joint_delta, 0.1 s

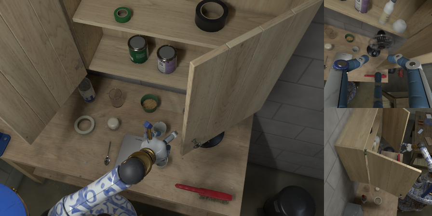R joints 46 -23 6 89 29 72 57, 405 -120 583, 75 -6 -66, -8 -100 0, 50, tips 0 -33 147, 29 17 147, -29 17 147. Torso joints 582. Camera 32 -299 1616, 41 21 -89, 44 -90 -1

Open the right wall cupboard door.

R552526641449407469681499t500500500i500500500m499500500
